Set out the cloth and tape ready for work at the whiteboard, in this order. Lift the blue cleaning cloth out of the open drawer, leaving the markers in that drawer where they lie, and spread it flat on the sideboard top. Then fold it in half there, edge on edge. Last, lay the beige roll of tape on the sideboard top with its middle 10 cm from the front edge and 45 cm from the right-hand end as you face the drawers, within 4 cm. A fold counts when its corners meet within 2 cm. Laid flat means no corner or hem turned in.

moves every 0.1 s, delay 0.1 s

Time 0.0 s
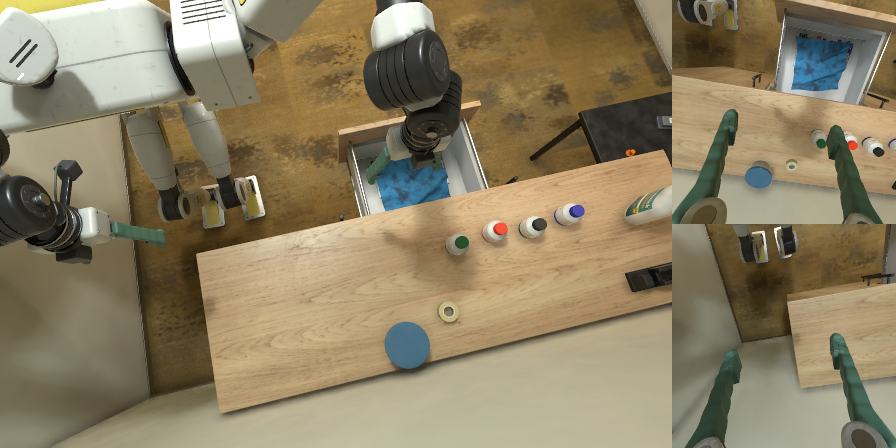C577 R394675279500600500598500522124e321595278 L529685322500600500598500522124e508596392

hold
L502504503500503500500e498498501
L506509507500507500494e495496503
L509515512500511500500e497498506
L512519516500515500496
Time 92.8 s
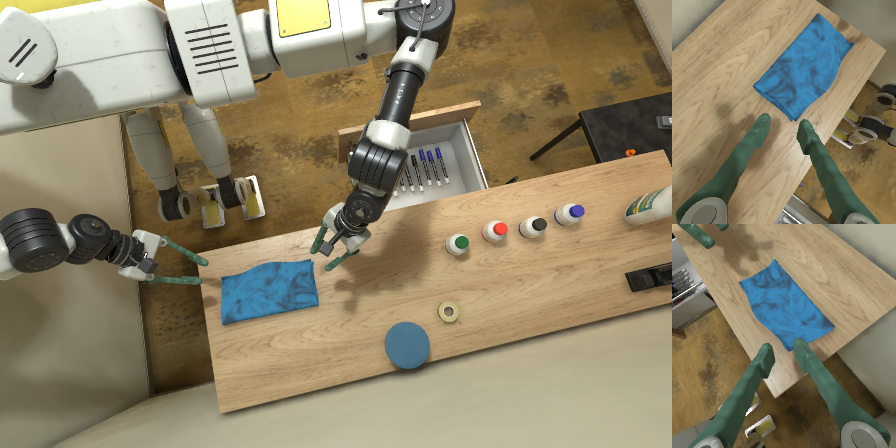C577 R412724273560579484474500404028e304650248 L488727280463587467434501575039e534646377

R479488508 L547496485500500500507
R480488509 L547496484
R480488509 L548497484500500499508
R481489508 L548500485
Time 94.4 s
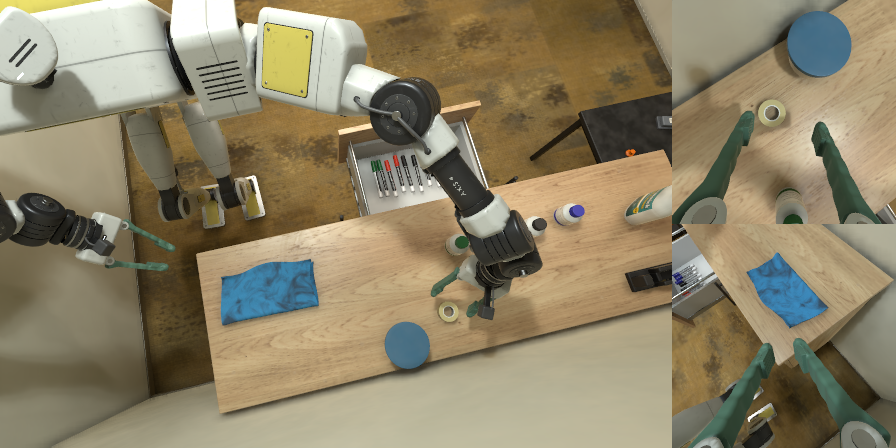C577 R396715280559579484474500404028e293641249 L567735254480592467413499549083e523645332

L505501498500498499503
hold
L500500500
hold
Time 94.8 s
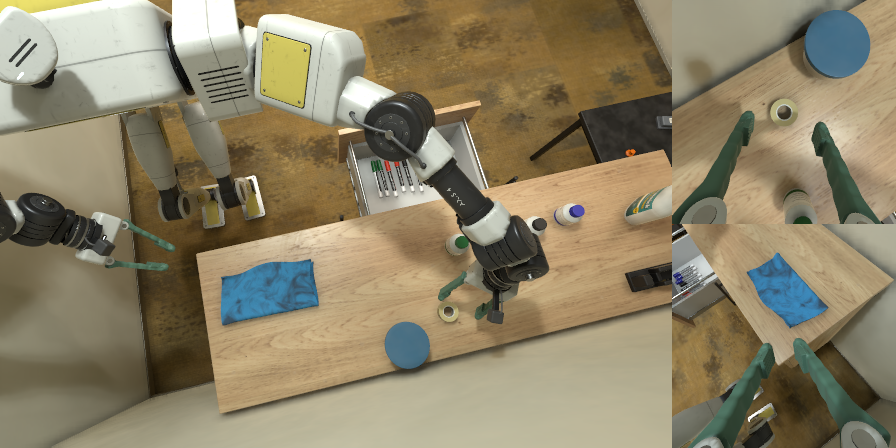C577 R396715280559579484474500404028e293641249 L571736253482593467411499546085e522648328

hold
hold
L497508495
L494517489e496514490
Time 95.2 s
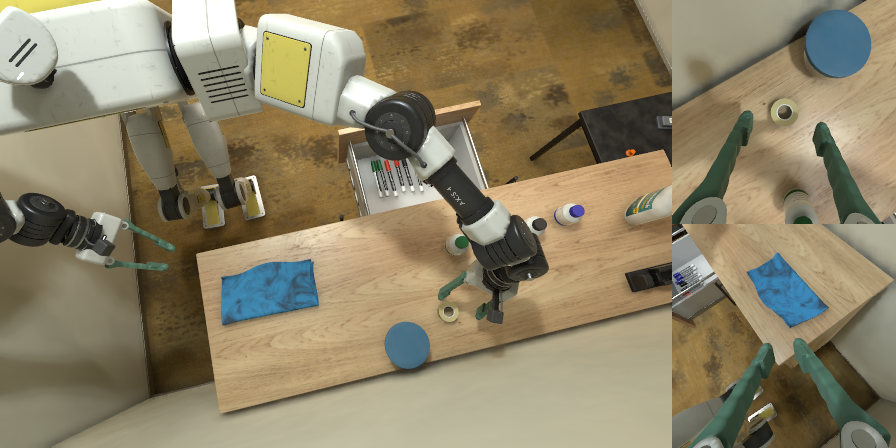C577 R396715280559579484474500404028e293641249 L571737253482593467411499546086e522648328

R500500499 L493522487e495518488
R500500499 L495521489e496517490
L498520494
L499518497
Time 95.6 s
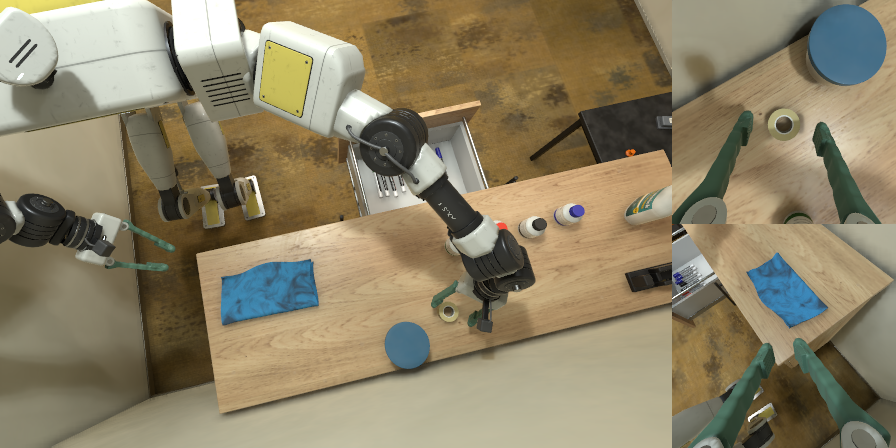C577 R396715279559579484474500404028e293641249 L568746248482593467411499546086e520655324

L500518499
L500517499
L500510500
L500503500
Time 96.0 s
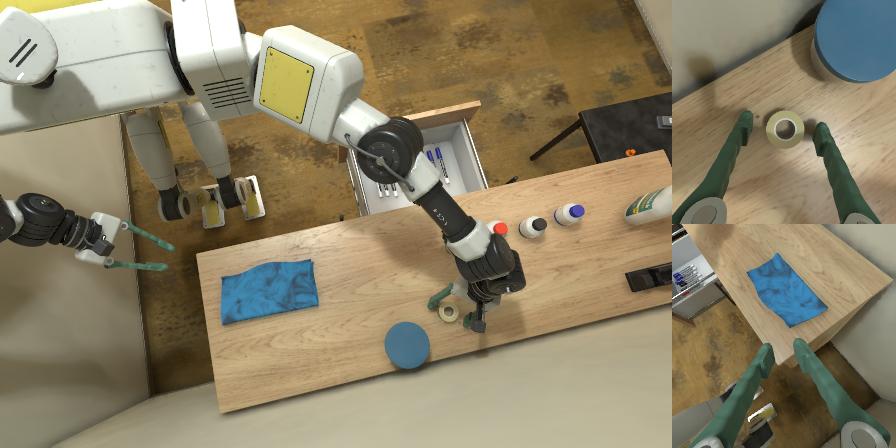C577 R396715280559579484474500404028e293641249 L568753247482593467411499546086e519661322

hold
L500500500500500500460
L500500500500500500460
L500500500500500500460
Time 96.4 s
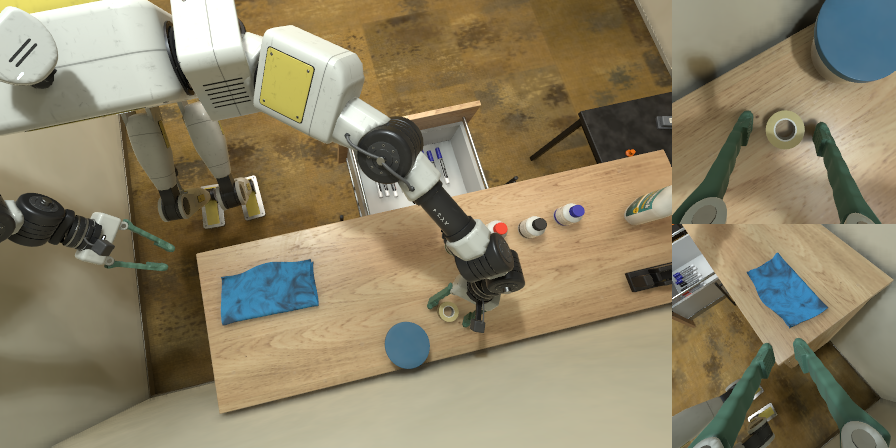C577 R396715280559579484474500404028e293641249 L568753248482593467411499546086e519661323

hold
L500500500500500500465
hold
hold
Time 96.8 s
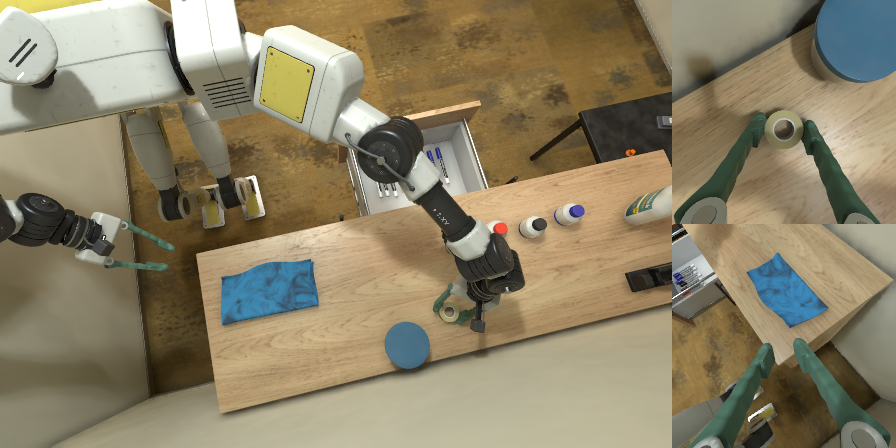C577 R396715280559579484474500404028e293641249 L568753248482593467411499546051e519661323

hold
hold
hold
L500488500
L500475500
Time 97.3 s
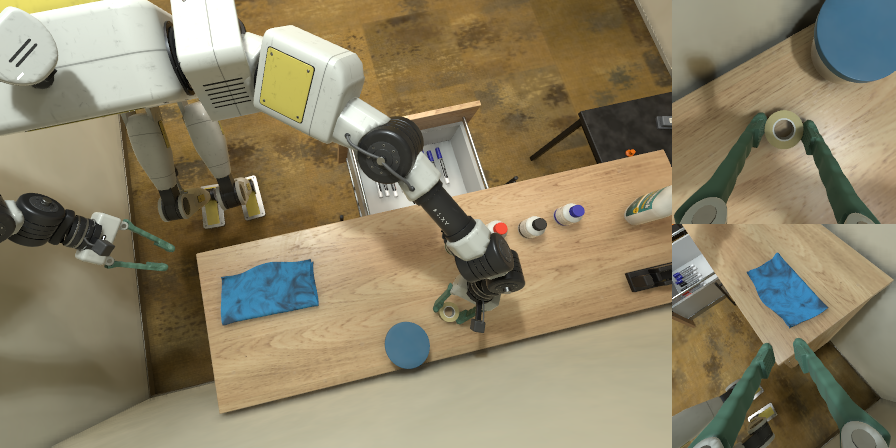C577 R396715280559579484474500404028e293641249 L568753248482593467411499546050e519661323

L498464502
L494461504
L487466510
L478477516e513470533
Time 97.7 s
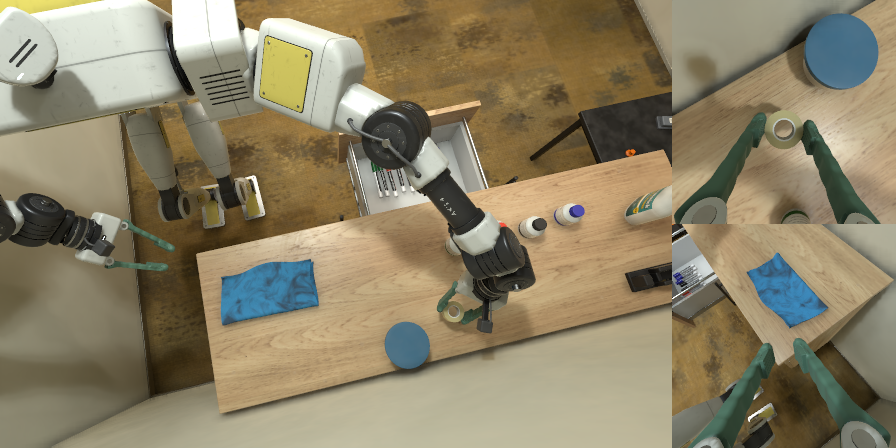C577 R396715280559579484474500404028e293641249 L567740248482592466411500546050e521650327

L471488521e516481542
L467496524e516490545
L463500526e515496547
L459500527e513500547
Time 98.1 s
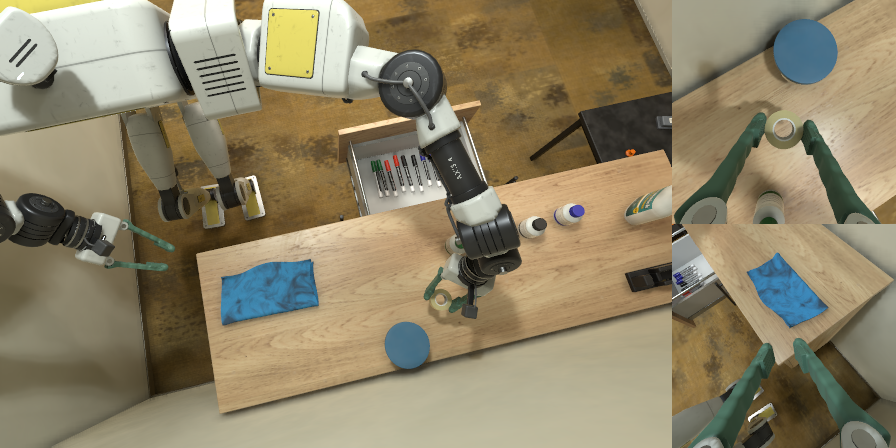C577 R396715280559579484474500404028e293641249 L556733256483593466411500546050e527640344

L458500529e511506545
L458500530
L458500530
L458501529
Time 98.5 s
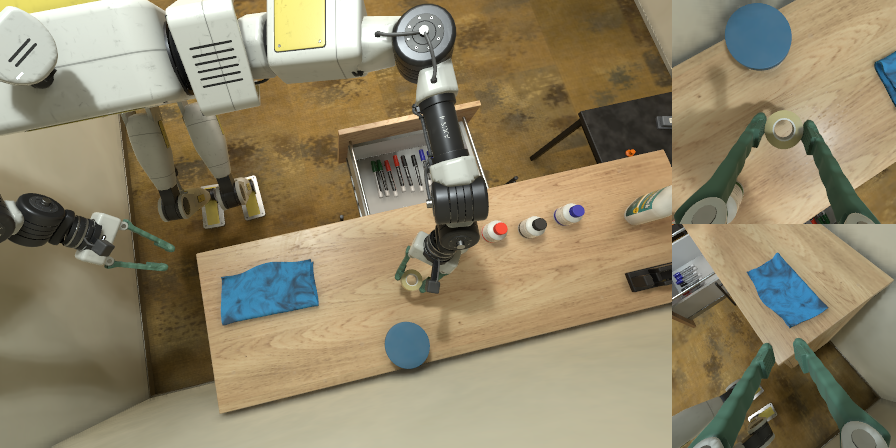C577 R396715280559579484474500404028e293641249 L538733269483593466411501546050e533643365

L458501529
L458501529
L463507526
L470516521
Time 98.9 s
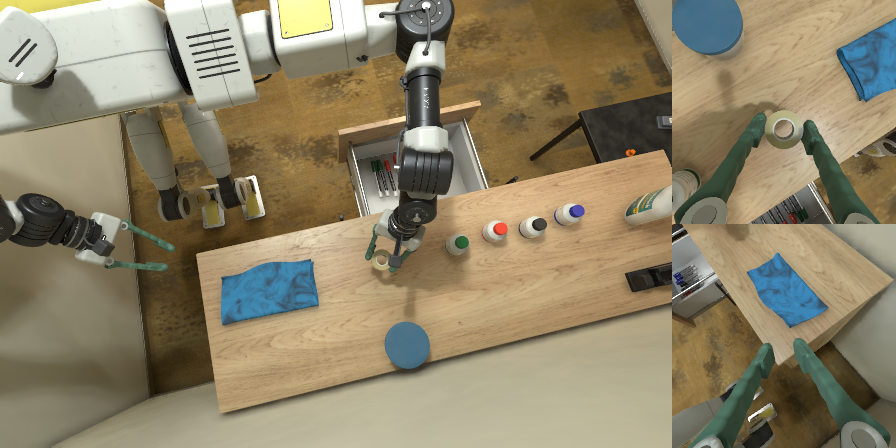C577 R396715280559579484474500404028e293641249 L520733281483593466411500546050e534651380

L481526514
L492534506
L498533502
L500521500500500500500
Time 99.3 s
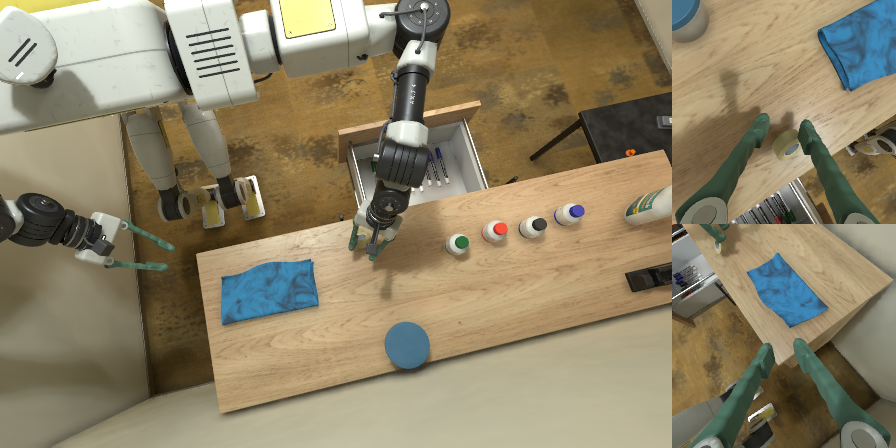C577 R396715280559579484474500404028e293641249 L511743287482593467411500546042e534657384

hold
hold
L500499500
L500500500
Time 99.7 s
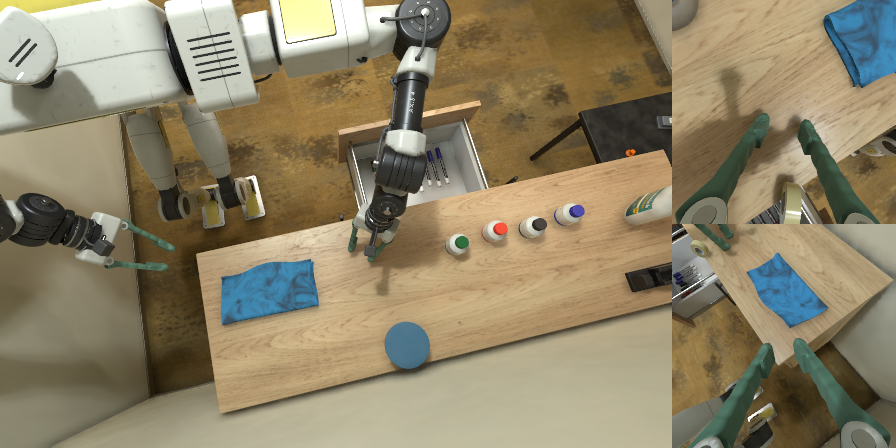C577 R396715280559579484474500404028e293641249 L511749288482593467411500546042e534657383

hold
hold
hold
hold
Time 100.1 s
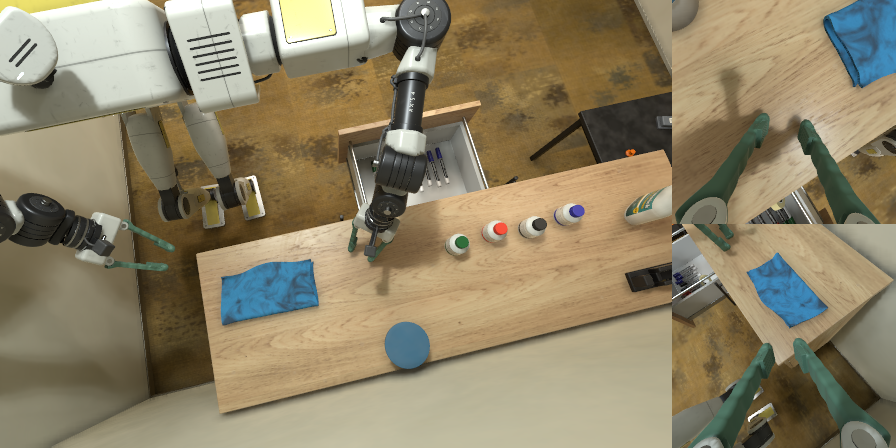C577 R396715280559579484474500404028e293641249 L511749288482593467411500546042e534657383

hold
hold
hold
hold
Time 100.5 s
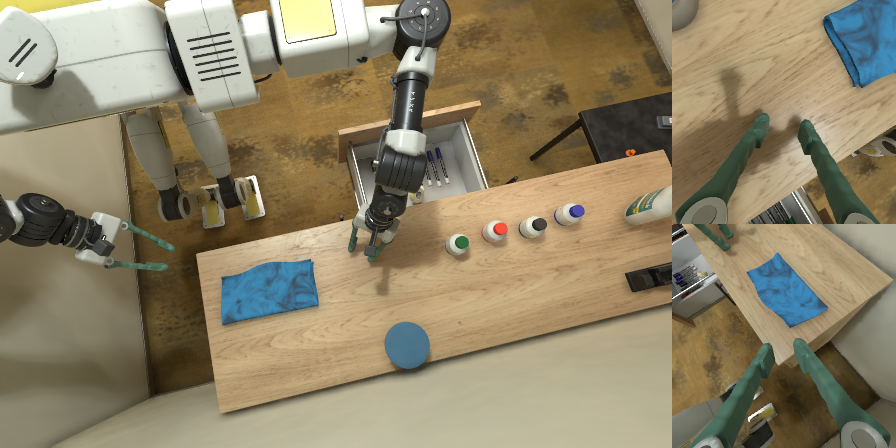C577 R396715280559579484474500404028e293641249 L511749288482593467411500546042e534657383

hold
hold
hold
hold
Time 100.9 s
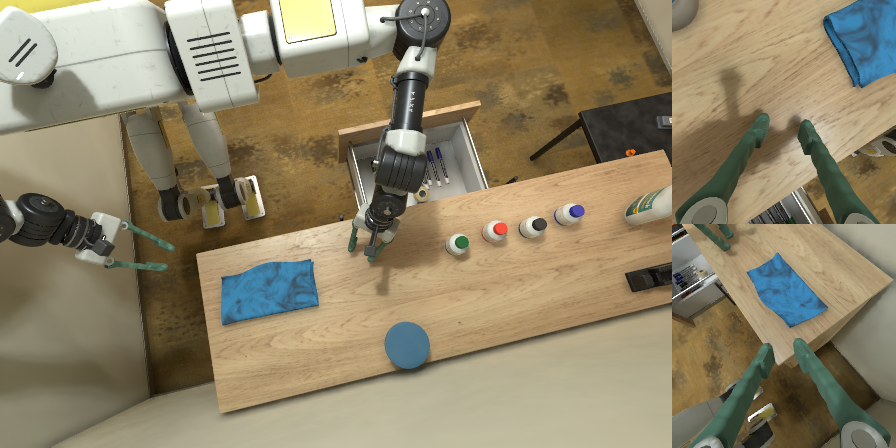C577 R396715280559579484474500404028e293641249 L511749288482593467411500546042e534657383

hold
L506491507500500500507
L512480515500500500518
L518473523
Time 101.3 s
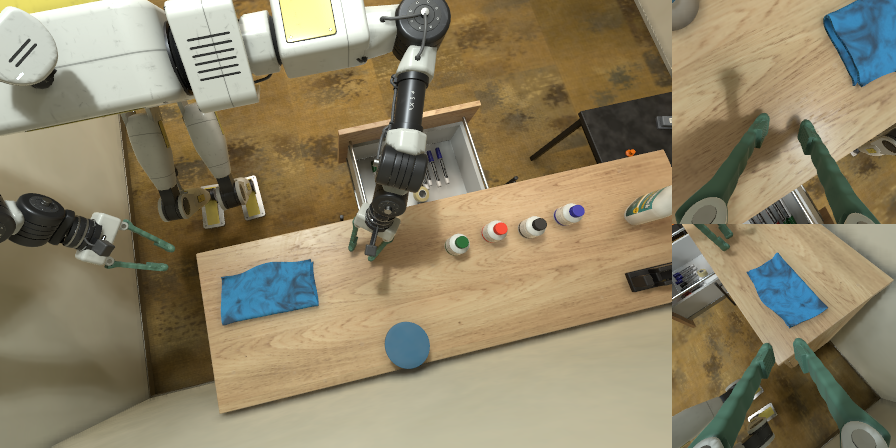C577 R396715279559579484474500404028e293641249 L512747289483593467411500546042e534658385

L522472527501499500516
L520482526501497500500
L516493522501495500500e494518519
L515499521501494500500e494510519
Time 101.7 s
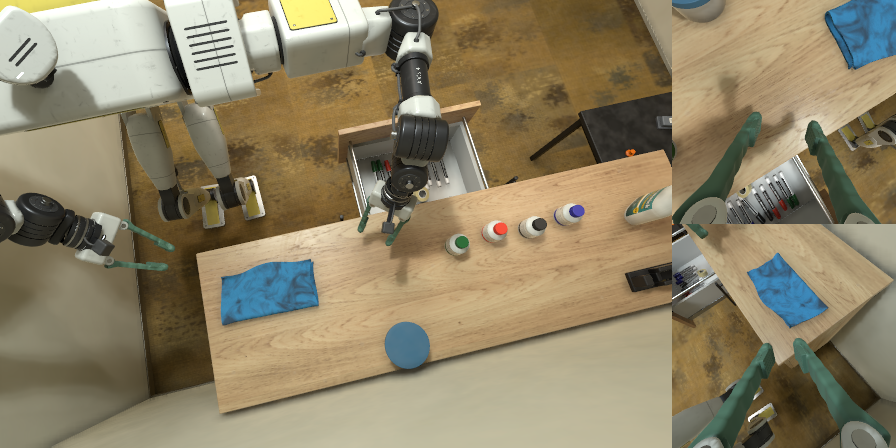C577 R396715280559579484474500404028e293641249 L520737299483592466410500544063e532671396

L515499522501494500503e494504520
L517500525500493500500e492502525
L520503530500491499500e490503528
L524503533500490499500e487503532
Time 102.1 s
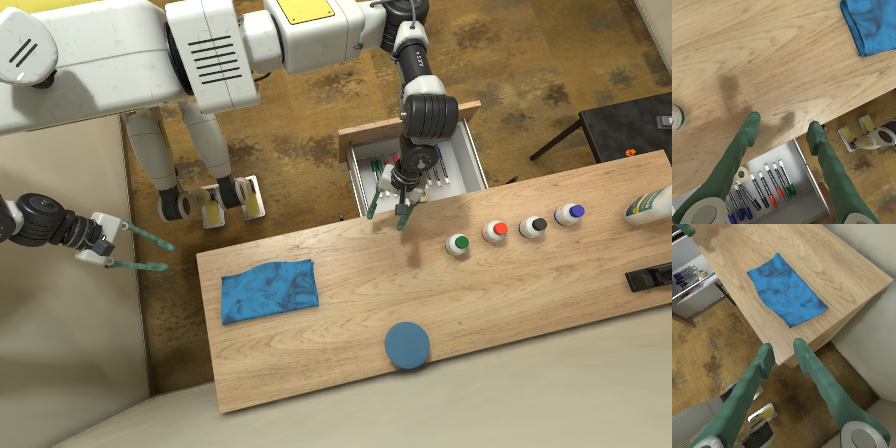C577 R396715280559579484474500404028e293641249 L527736309486592464407499536066e529674406

L527504538500489500500e484501536
L530505543500488500505e481497539
L531505545500487500500e480489539
L532504544499486500503e480483537
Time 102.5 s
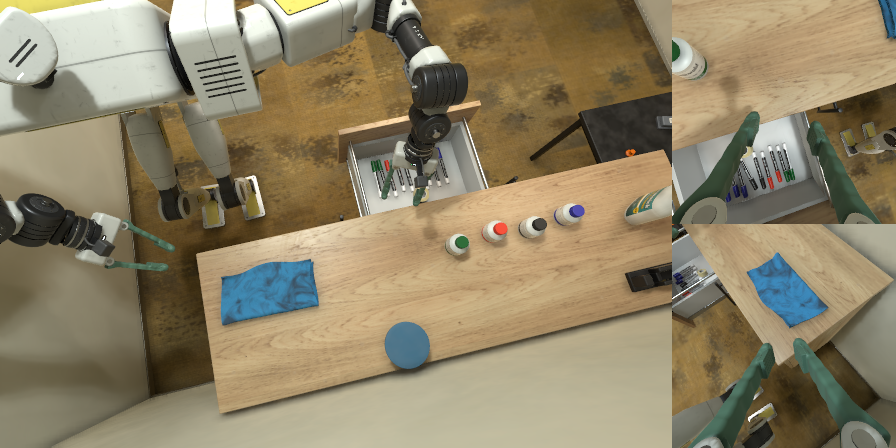C577 R396715280559579484474500404028e293641249 L538738325492592462402500520071e522675421

Re500500501 L531505545499487499500e479482534
L531506543499487499503e480488530
L529511539500487500500e484499521
L526517533500488500500e487505515
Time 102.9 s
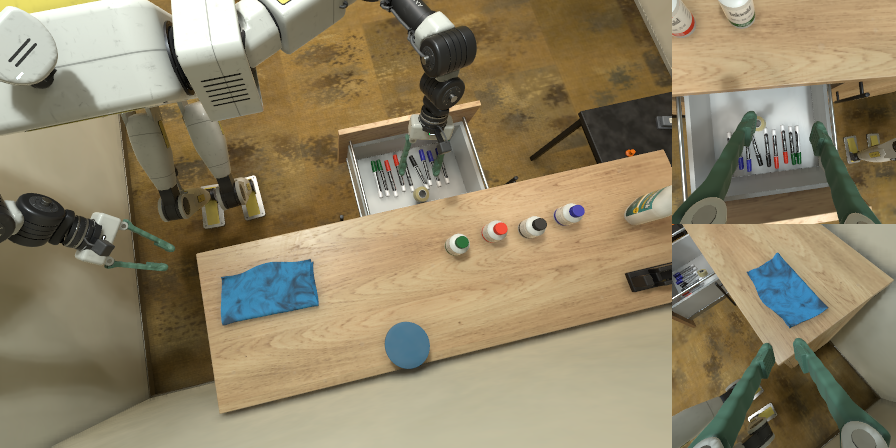C577 R396715280559579484474500404028e293641249 L554741346501591460400500498077e512669437

L522524525500491499500
L518532517500495499500
L514541509
L511548502
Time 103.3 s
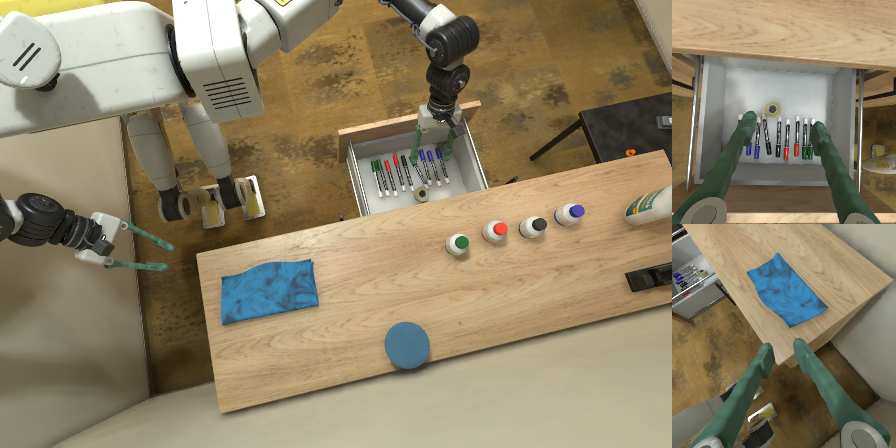C577 R396715280559579484474500404028e293641249 L562750355505591460401500487077e510671440

L509552498
L507553495
L507552495
L506549495
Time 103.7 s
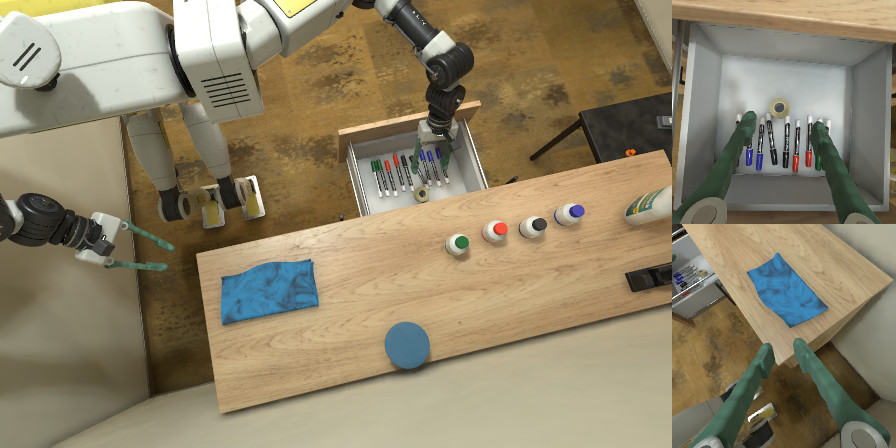C577 R396715280559579484474500404028e293641249 L566772355505592460401499487077e513676435

L505540496
L504528497
L502514498
hold
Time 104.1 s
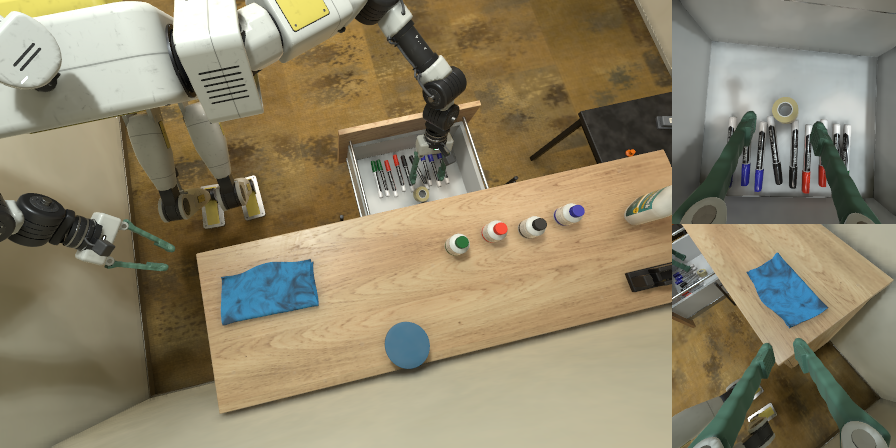C577 R396715280559579484474500404028e293641249 L569790354505592460401500487077e516682429

hold
hold
L500510492500499500500
L500520485500499500497
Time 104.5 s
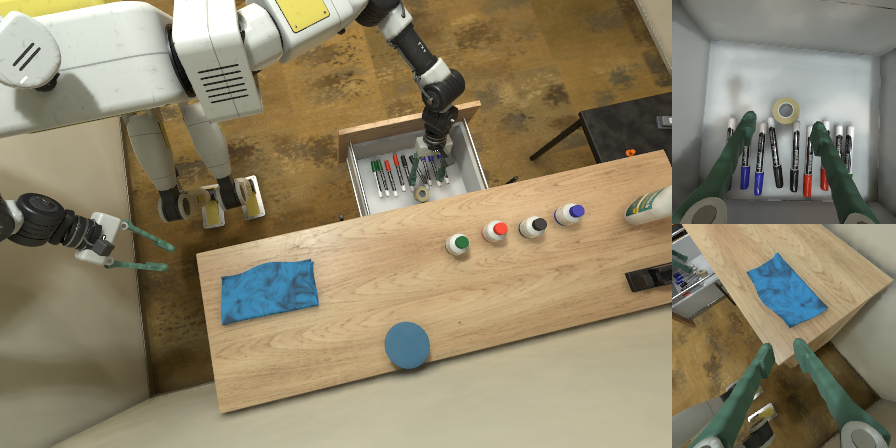C577 R396715280559579484474500404028e293641249 L569790353505591460401500487077e517682428

L501523483
L500522487
L500520492
L500517495
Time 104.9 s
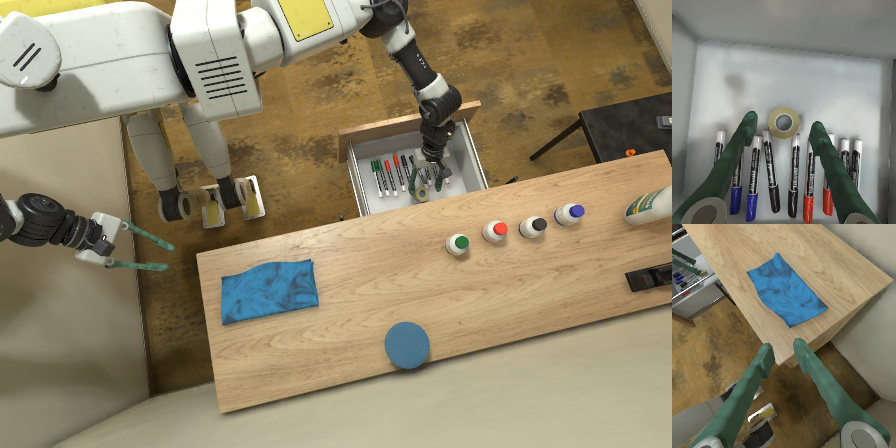C577 R396715280559579484474500404028e293641249 L569800347505591460401500486074e520686421

L500516497
L500515498
L500510499
hold
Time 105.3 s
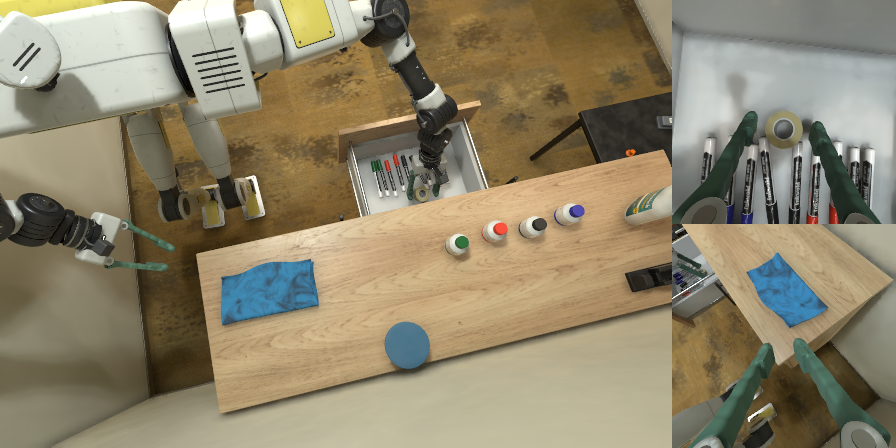C577 R396715280559579484474500404028e293641249 L569807346505591460401500486074e521689417

hold
L500500501500500500464
hold
hold
hold
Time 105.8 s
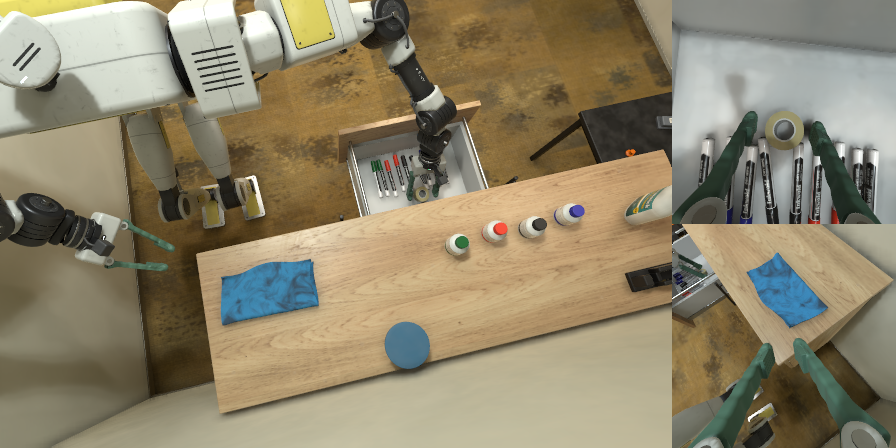C577 R396715280559579484474500404028e293641249 L569808346506591460401500486074e521690417

hold
hold
hold
hold
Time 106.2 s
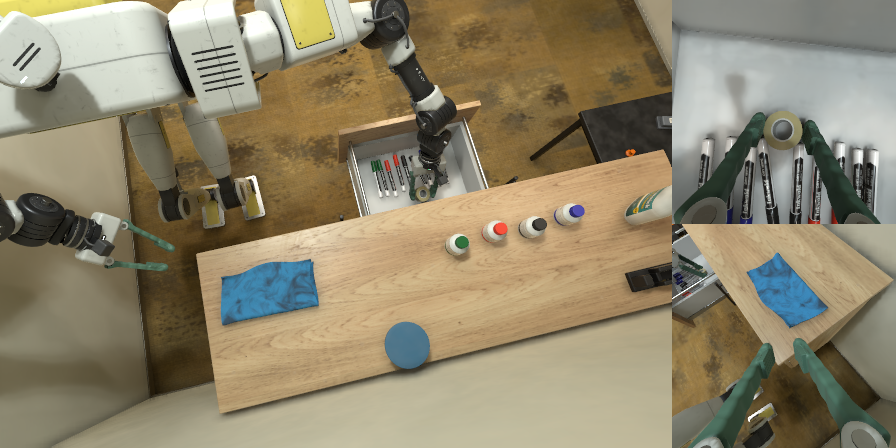C577 R396715280559579484474500404028e293641249 L569808346506591460401500486053e521690417

hold
hold
L499488505
L498474511
L497463516e489485526
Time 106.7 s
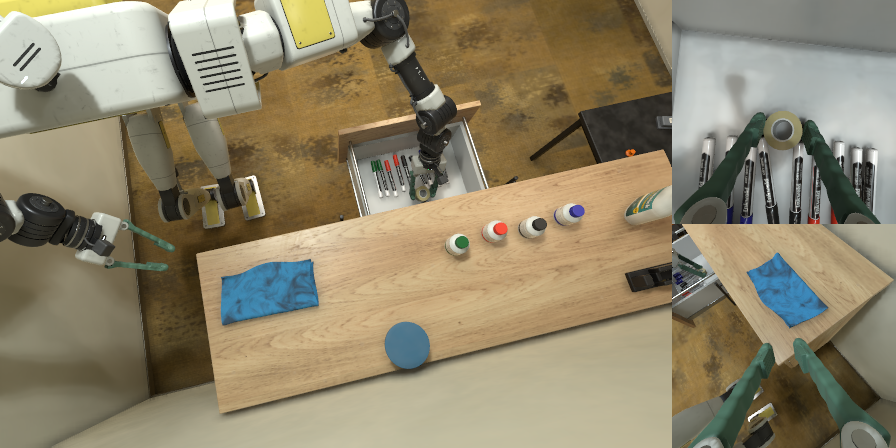C577 R396715280559579484474500404028e293641249 L569806346506591460401500486053e521688419

L496457517e488484527
L496454514
L495453508
L494452502
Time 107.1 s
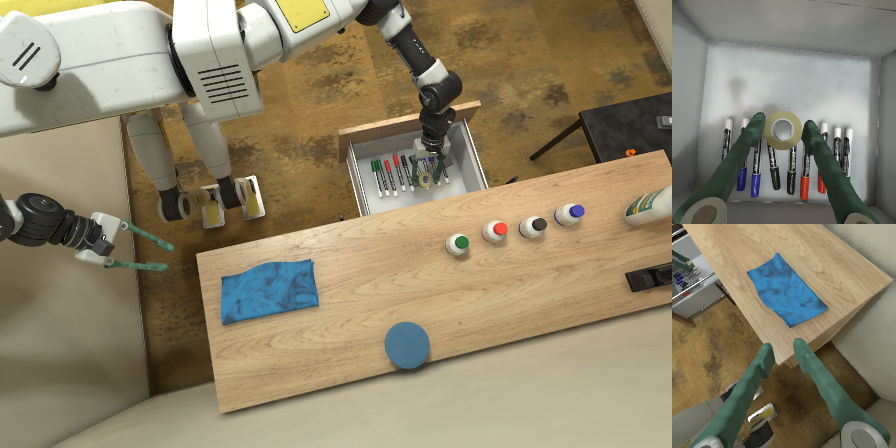C577 R396715280559579484474500404028e293641249 L567788353506591460401501486053e516681430

L493451498
L492451496
L491451495
L490453494
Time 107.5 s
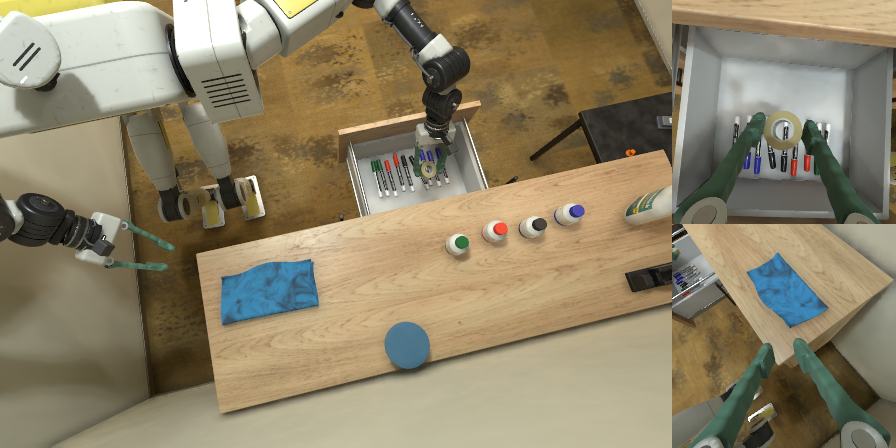C577 R396715280559579484474500404028e293641249 L564767353506591460401501486053e512674436

L489455491
L486462486499501501500
L483470480499502501500
L478479473498503500500
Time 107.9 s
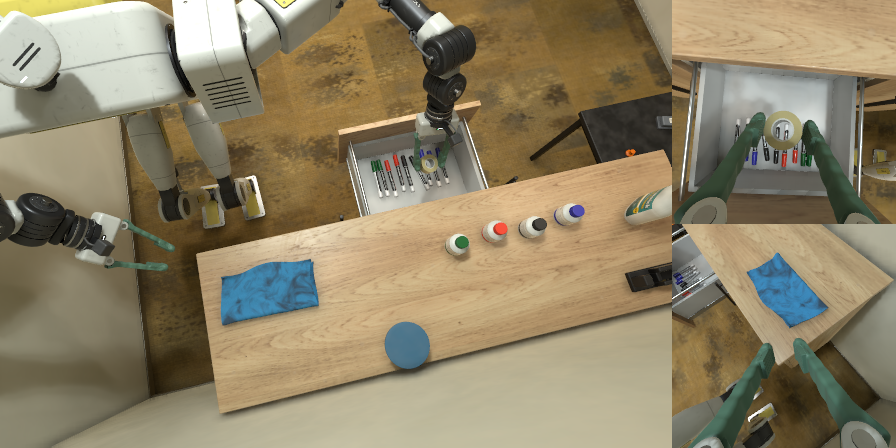C577 R396715280559579484474500404028e293641249 L558747348506591459401500487053e511670438

L474486467497504500500
L472492463496505500500
L470495461496505501500
L469497460496505501500
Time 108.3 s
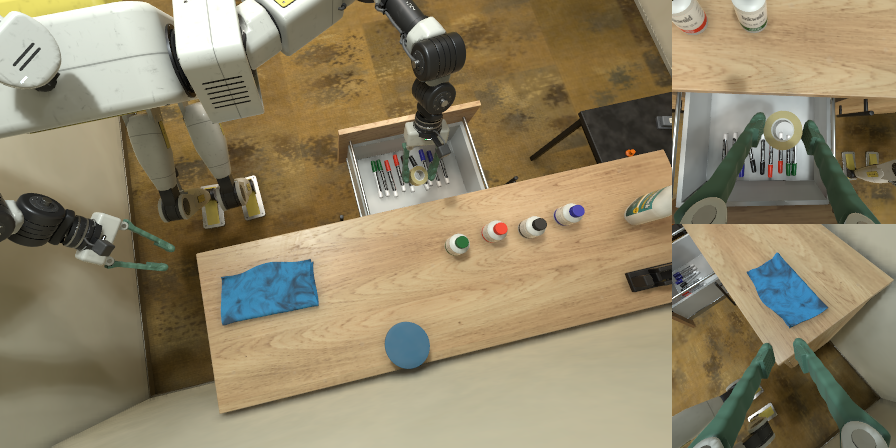C577 R396715280559579484474500404028e293641249 L549742336504590456400500492053e514671435

L469497460496505500500
L469497460496505500500
L469498461496505500500
L470500462497505500500e515495476
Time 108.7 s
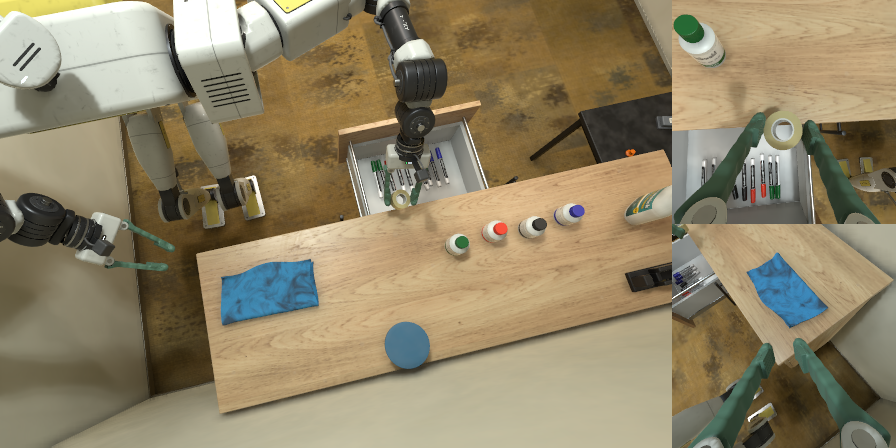C577 R396715280559579484474500404028e293641249 L536740319501587451400500499053e519672427

L472501463498503500500e515493475
L474502466e516493470
L475503467499501500500e515492468
L476504467
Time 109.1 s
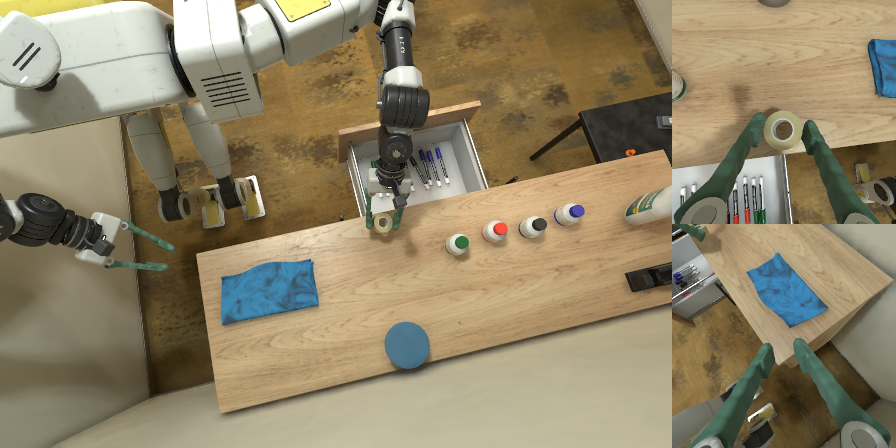C577 R396715280559579484474500404028e293641249 L523741303499586449400500503053e526669416

L477506469
L482511476
L487515483
L493517490
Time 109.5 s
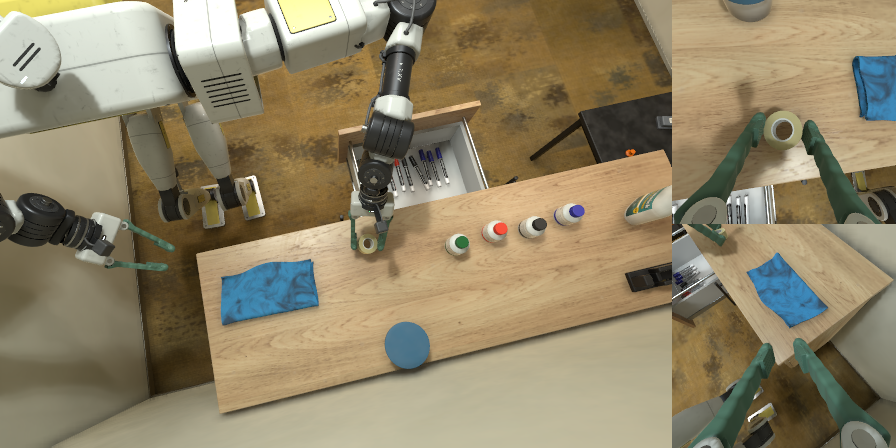C577 R396715280559579484474500404028e293641249 L514744290498586449400500504053e531666401

L497518495
L499516498
L500512500
hold
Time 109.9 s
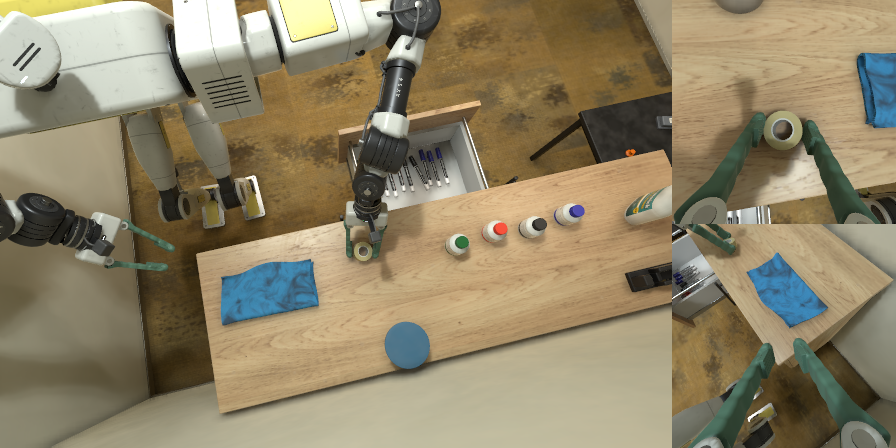C577 R396715280559579484474500404028e293641249 L512752287498586448400500504053e533666396

L500502501
hold
hold
L500502501500500501530
hold
